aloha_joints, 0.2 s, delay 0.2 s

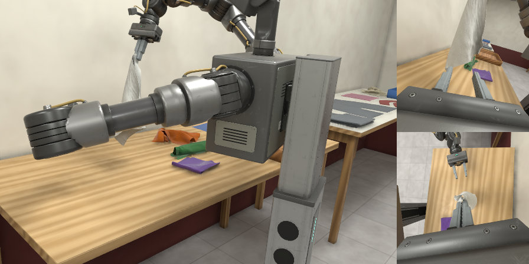R joints 132 18 -105 89 -55 45 -89, 520 -25 1223, 0 47 -88, 100 0 0, 2. L joints 73 55 -95 100 -4 42 67, 520 147 990, 0 -99 -10, -100 0 1, 46. Torso joints 703. Base. Camera -280 1061 1346, 42 -86 -28, -89 -46 7
[1.270, 0.956, -1.659, 1.749, -0.063, 0.741, 1.162, 0.42, 2.304, 0.320, -1.824, 1.560, -0.952, 0.793, -1.556, 0.02, 0.703, 0.000, 0.000, 0.000]

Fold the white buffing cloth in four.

[1.270, 0.956, -1.659, 1.749, -0.063, 0.741, 1.162, 0.42, 2.304, 0.320, -1.825, 1.560, -0.951, 0.794, -1.557, 0.00, 0.703, 0.000, 0.000, 0.000]
